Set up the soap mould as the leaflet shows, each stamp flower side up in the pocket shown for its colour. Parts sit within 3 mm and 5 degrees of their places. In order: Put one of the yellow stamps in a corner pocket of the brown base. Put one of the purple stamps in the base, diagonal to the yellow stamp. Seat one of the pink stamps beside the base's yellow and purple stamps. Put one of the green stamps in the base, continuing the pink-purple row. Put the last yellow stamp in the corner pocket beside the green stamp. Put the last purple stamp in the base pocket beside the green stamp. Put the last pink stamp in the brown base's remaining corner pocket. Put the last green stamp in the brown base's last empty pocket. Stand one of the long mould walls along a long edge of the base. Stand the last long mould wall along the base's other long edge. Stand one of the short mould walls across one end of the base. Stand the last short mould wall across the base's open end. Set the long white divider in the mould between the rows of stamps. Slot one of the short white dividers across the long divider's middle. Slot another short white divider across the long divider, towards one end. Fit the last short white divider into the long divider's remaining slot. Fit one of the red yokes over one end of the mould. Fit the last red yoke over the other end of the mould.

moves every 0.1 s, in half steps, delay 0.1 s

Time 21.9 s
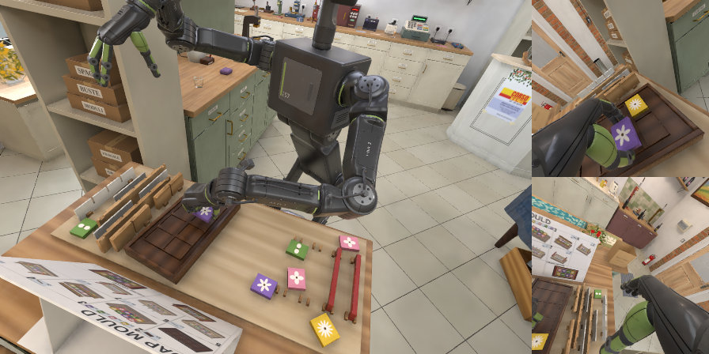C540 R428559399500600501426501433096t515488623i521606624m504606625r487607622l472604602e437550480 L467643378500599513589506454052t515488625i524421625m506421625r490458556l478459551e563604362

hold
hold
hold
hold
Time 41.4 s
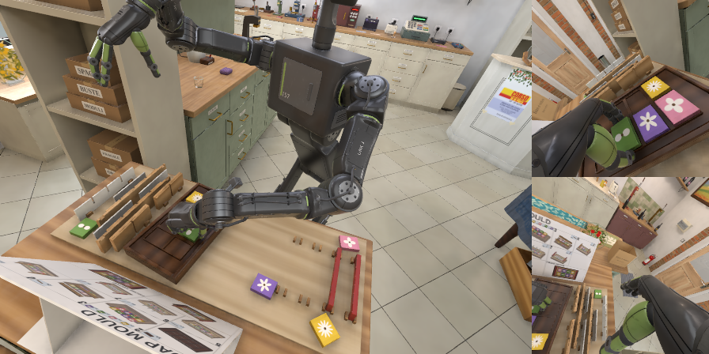C540 R428559399500600501426501433096t515488623i521606624m504606625r487607622l472604602e437550480 L461648364497600509589507455052t515488624i524422625m506422626r490457556l478458551e556605365

L503498503495500502500t500497500i500501500m500502500
Lt500501500i500499500m500499500
Lt500503500i500497500m500497500
L502498501t500504500i500496500m500496500
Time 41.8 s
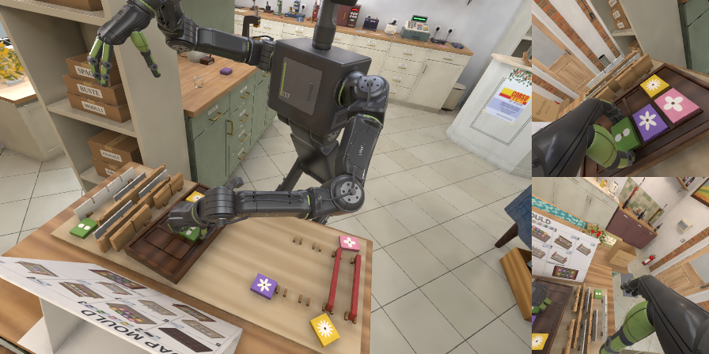C540 R428558399500600501426501433096t515488623i521606624m504606625r487607622l472604602e437550480 L461648365496600507589507455055t515490625i524420625m506420626r490457556l478458551e557605364

hold
Lt500501500i500497500m500497500r500501501l500501501
Lt500499500r500501502
Ll500501501
Lr500503503l501501505
Lr500501506l501501505
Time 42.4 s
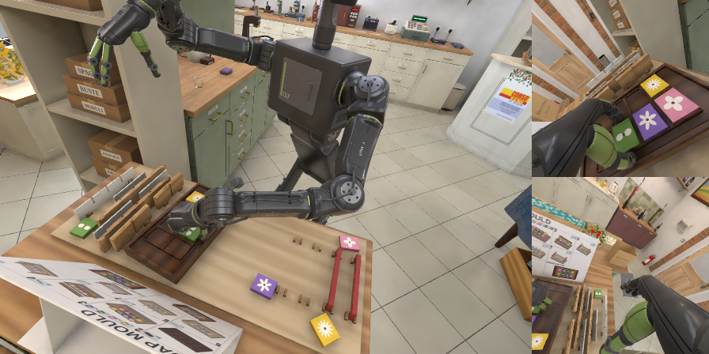C540 R428558399500600501426501433096t515488623i521606624m504606625r487607622l472604602e437550480 L461649364496600507589507455061t515491625i524416626m507416626r490458557l478459552e557605364

Lr500501504l501501503
Lr500500503l500500502
L502496501r500500502l500500502
L504486500r500500502
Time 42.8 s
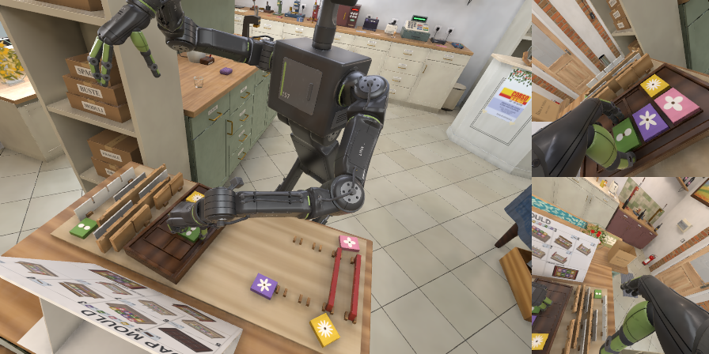C540 R428558399500600501426501433096t515488623i521606624m504606625r487607622l472604602e437550480 L461649364496600507589507455061t515491625i524416626m507416626r490460562l478460557e557605364

L511474496500494500500r500500502l500500502e511486490
L536474479501472498500r500500502
L564480461500450496500t500505500i500495500m500495500r500500502
L583488450500436496500
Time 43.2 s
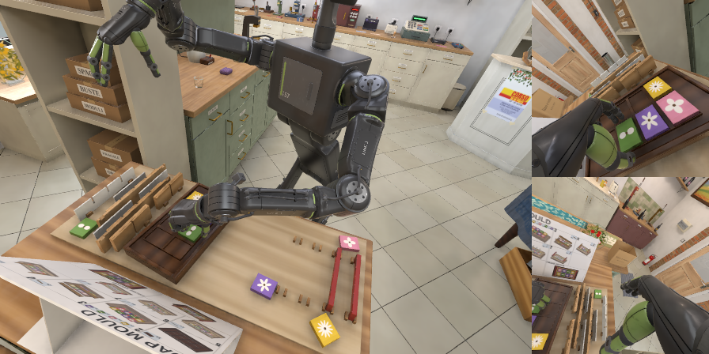C540 R428559399501600501426501433096t515488623i521606624m504606625r487607622l472604602e437550480 L466645361496600507594506467061t515491625i524415626m507415626r490460565l478460559e567603360

L586488447500432496500t500504500
L586492447501432494500
L584494446501432494500
L583498448500432496500
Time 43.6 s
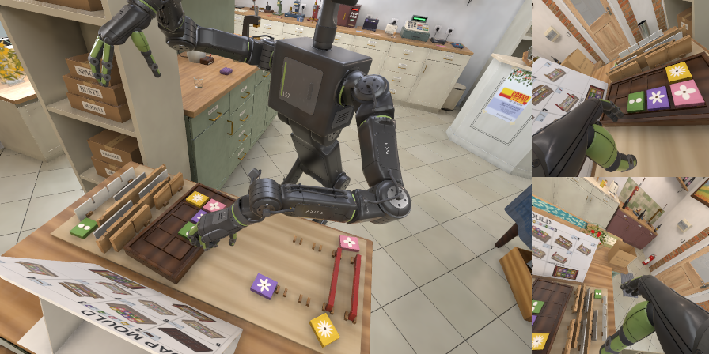C540 R428558399500600501426501433096t515488623i521606624m504606625r487607622l472604602e437550480 L485643349497600505599502517070t515496625i524411626m507411626r490460566l478460559e588601358

L583496448500432496500
L583498448502432496500
L584498446500432496500
L584500446500432496500
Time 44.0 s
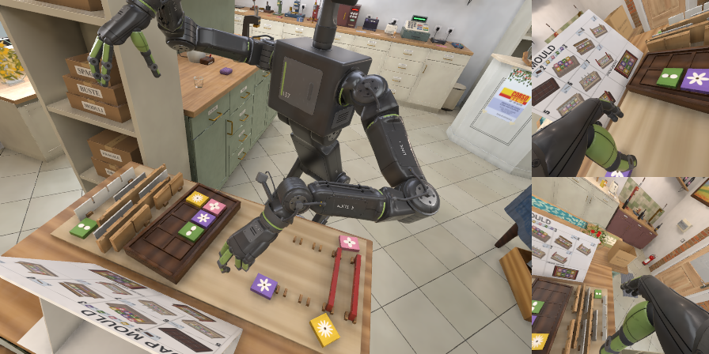C540 R428558399500600501426501433096t515488623i521606624m504606625r487607622l472604602e437550480 L503643338497600504578500562070t515496625i524411626m507411626r490460566l478460559e602599359

L583500448500430496500
L583500448500430496500e528486502
L583502448499432497500
L583504448499432497500
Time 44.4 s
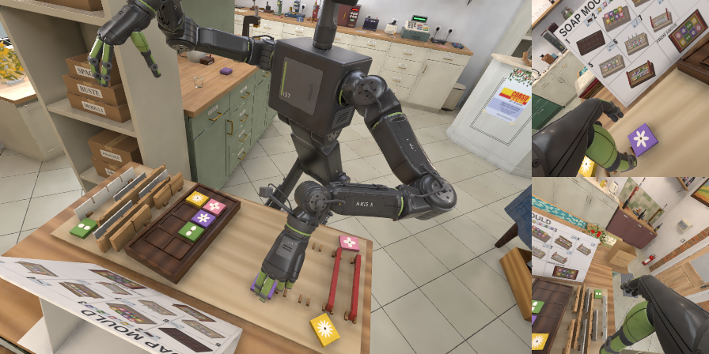C540 R428559399500600501426501433096t515488623i521606624m504606625r487607622l472604602e437550480 L521643325498600503537498593070t515496625i524411626m507411626r490460566l478460559e609596360

L585506449499432497500
L585508449499432497500
L581510449497434497500
L568516458499442497500
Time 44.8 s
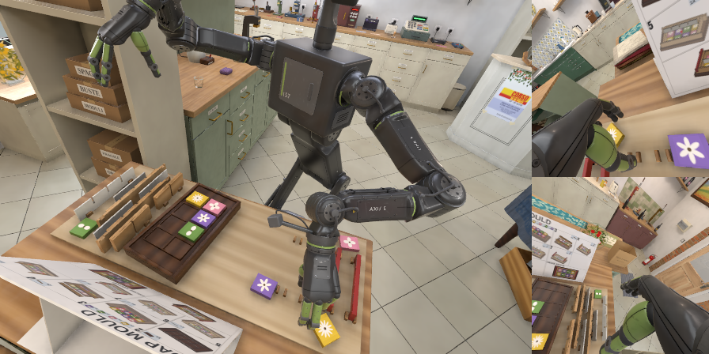C540 R428558399500600501426501433096t515488623i521606624m504606625r487607622l472604602e437550480 L540645314499600501487499599070t515496625i524411626m507411626r490460566l478460559e612595361

L552518469499454497500
L530514483499470497500
L513510495499484497500
L504504502
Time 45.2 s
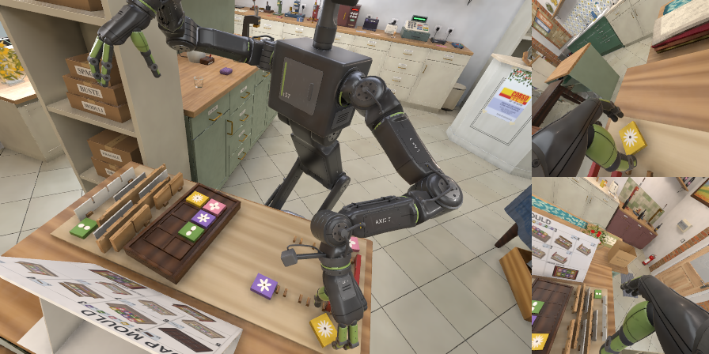C540 R428558398500600501426501433096t515488623i521606624m504606625r487607622l472604602e437550480 L549649307500600500459500591070t515496625i524411626m507411626r490460566l478460559e610597362

L501500503
hold
hold
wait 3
L498496504
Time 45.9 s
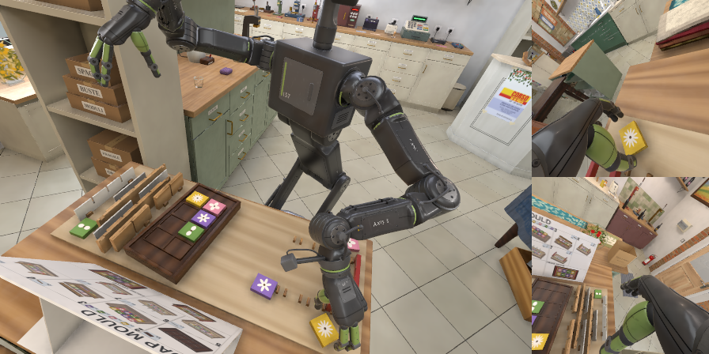C540 R428558399500600501426501433096t515488623i521606624m504606625r487607622l472604602e437550480 L550650307501600500458500591070t515496625i524411626m507411626r490460566l478460559e610598362

hold
hold
hold
L499518502
L499536502
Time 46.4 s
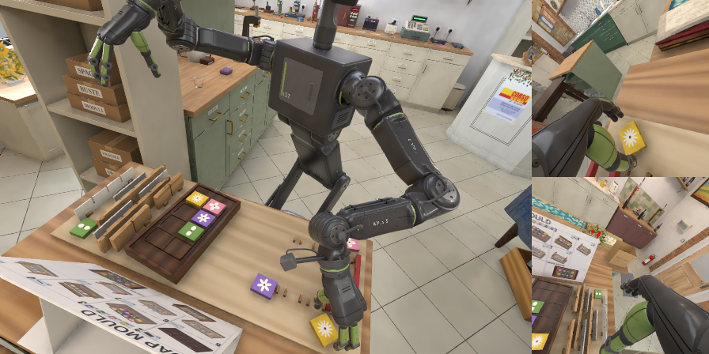C540 R428558399500600501426501433096t515488623i521606624m504606625r487607622l472604602e437550480 L549650307501600500458500591070t515496625i524411626m507411626r490460566l478460559e609598362

L500536504502502501500e497508503
L501524503t500496500i500504500m500505500
L501510503
L500502504i500504500m500505500
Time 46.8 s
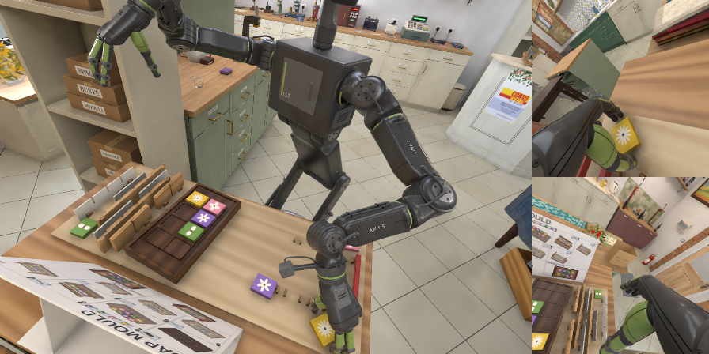C540 R428558398500600501426501432096t515488623i521606624m504606625r487607622l472604602e437550480 L549657307500600501458499591067t515494625i524413626m507413626r490460566l478460559e609600362

Lt500497500i500505500m500505500
Lt500497500i500505500m500505500
Lt500497500i500505500m500505500
Lt500496500i500505500m500506500
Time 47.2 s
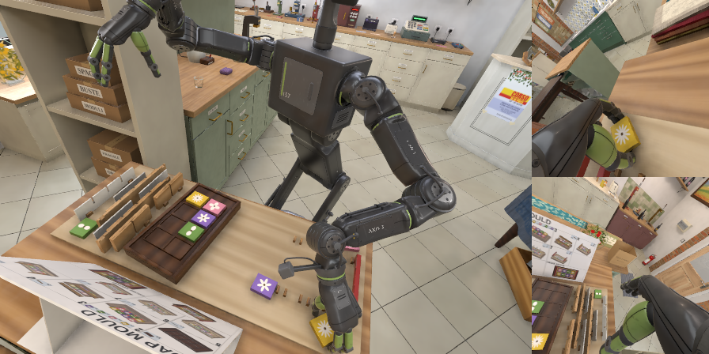C540 R428558399500600501426501433096t515488623i521606624m504606625r487607622l472604602e437550480 L549657308500600501458499591057t515490625i524419626m507419626r490460566l478460559e609600362

Li500505500m500506500
Lt500501500i500502500m500501500
Lt500496500m500502499
Lt501491499i499503499m500503498r500500497l501500498
Lt501487499i499504500m500505499
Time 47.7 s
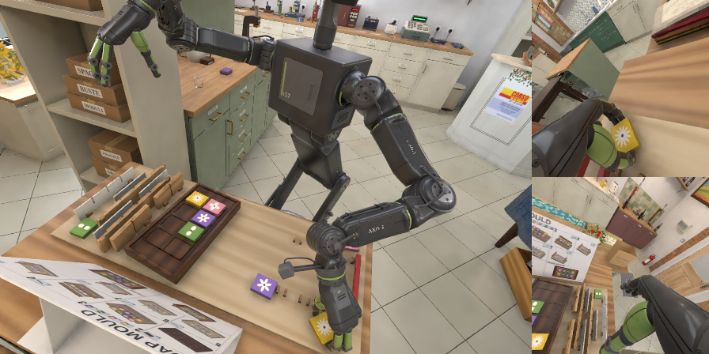C540 R428558399500600501426501433096t515488623i521606624m504606625r487607622l472604602e437550480 L549658308500600501458499591053t515490625i524422625m507422625r490460565l478460559e609600362

L499494502i499505499r500500497l501499497
L496484505499506502500t500488499i500507499m500507499r500500497
L490472508497516501500r500500497l500500498
L465464519498534499500r500500497l500500498
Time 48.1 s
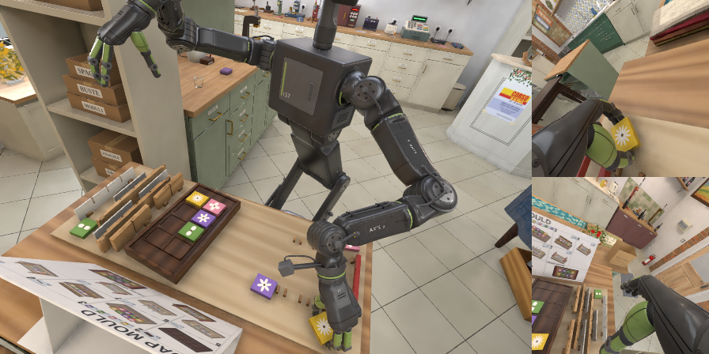C540 R428559398500600501426501433096t515488623i521606624m504606625r487607622l472604602e437550480 L548655308500600500463500593052t515489624i524422625m507422625r490460561l479460556e610598362

L437462532500552500500
L421466543500562500500r500499497l500499498
L414472544500564500500
L411478545500566500500
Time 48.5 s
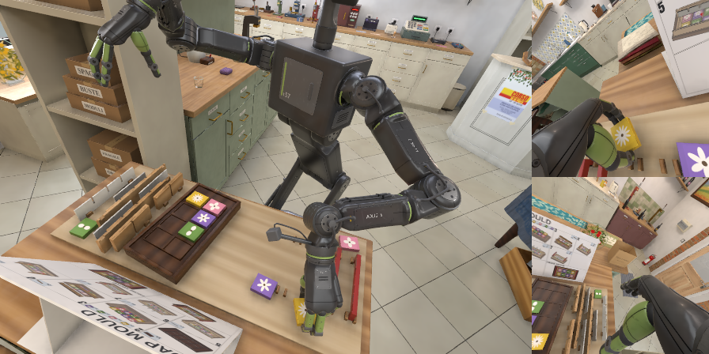C540 R428558399500600501426501433096t515488623i521606624m504606625r487607622l472604602e437550480 L532648316500600500505500600052t515489624i524422625m507422625r490459558l479459553e609597361

L411482545500568500500r499499498l500499498
L410484547500568500500e471502491
L410486547501566503500e465502490
L410488547501566503500r500498499
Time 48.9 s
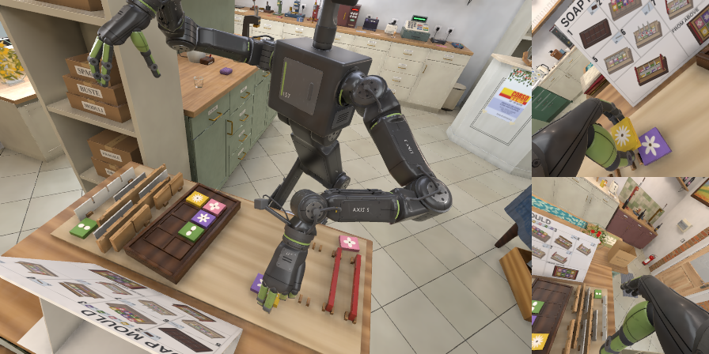C540 R428558399500600501426501433096t515488623i521606624m504606625r487607622l472604602e437550480 L513646325501600500553499585052t515489624i524422625m507422625r490458556l478458551e602598359

L411488545502566501500
L411490545504566502500
L411492545505566503500
L411492545507566503500
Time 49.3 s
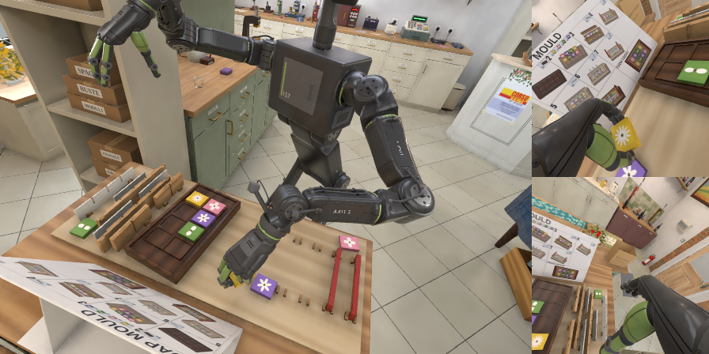C540 R428558399500600501426501433096t515488623i521606624m504606625r487607622l472604602e437550480 L493644334501600503587498550052t515489624i524422625m507422625r490457556l478458551e590600358

L410492547506568505500
L410492547506568507500
L411494545506566505500
L411496545506566505500
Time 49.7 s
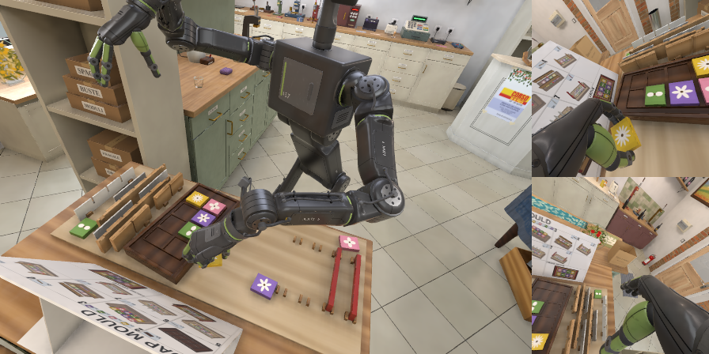C540 R428558399500600501426501433096t515488623i521606624m504606625r487607622l472604602e437550480 L474643343500600508600500502052t515489624i524422625m507422625r490457556l478458551e571600358

L413496546506566507500
L424498540503556508500
L441498532503544508500
L466500522502528505500t502487499
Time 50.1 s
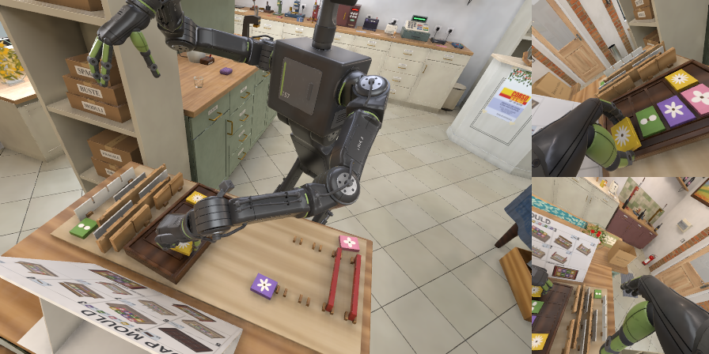C540 R428559399500600501426501433096t515488623i521606624m504606625r487607622l472604602e437550480 L457643351500599512592505461052t515489624i524422625m507422625r490457556l478458551e547597365

L485500513501516503500
L497500505499506502500
hold
hold
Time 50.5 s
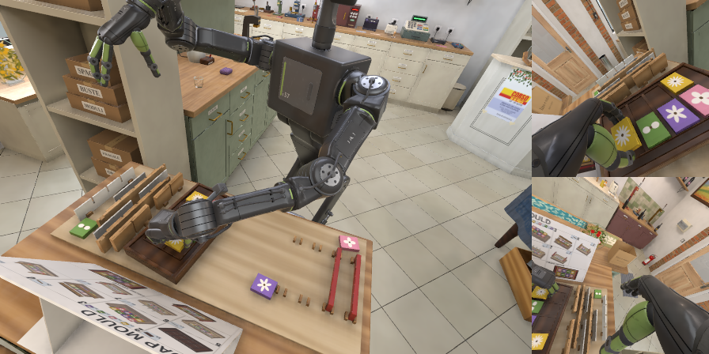C540 R428558399500600501426501432096t515488623i521606624m504606625r487607622l472604602e437550480 L454643353499599512589506455052t516489624i524422625m507422625r490457556l478458551e542595367

hold
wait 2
L504498500
Lt500488499
hold
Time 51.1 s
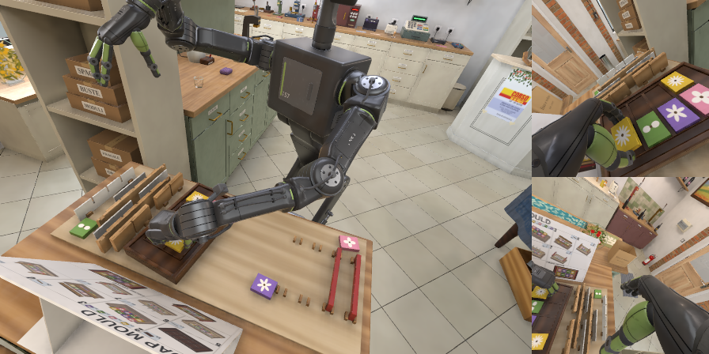C540 R428558399500600501426501433096t515488623i521606624m504606625r487607622l472604602e437550480 L455644352499599512589506455052t516489624i524422625m507422625r490457556l478458551e542595367

L504496502
hold
hold
L501510503497502501500
L499522502497504503500
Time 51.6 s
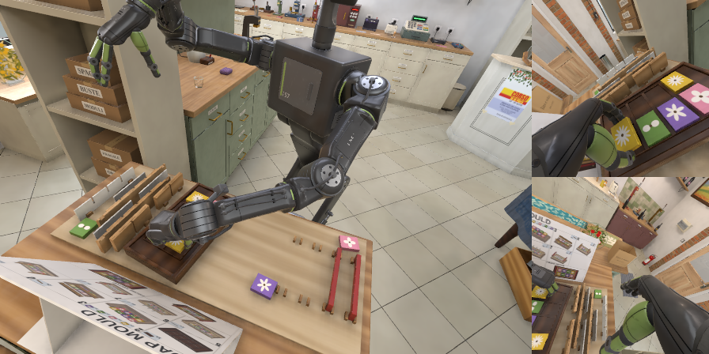C540 R428558399500600501426501433096t515488623i521606624m504606625r487607622l472604602e437550480 L455644352499599512589506455052t515489624i524422625m507422625r490457556l478458551e542596367

L501522503498504504500
L504514502
L504506500497500501500
L505500498495500502500
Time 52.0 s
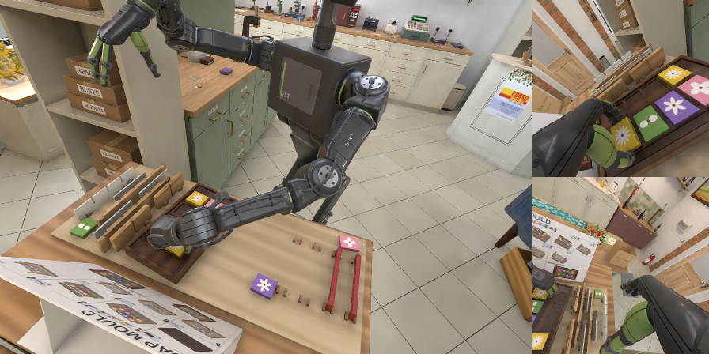C540 R428559399500600501426501433096t515488623i521606624m504606625r487607622l472604602e437550480 L455648352497599511588507453052t515489624i524422625m507422625r490457556l478458551e542597368

L504500500494500504500
L505500504494500504500t500491499i500504500m499505499
L505498503495500502500t500497500i500502500m500502500
L504498502t500501500i500499500m500499500
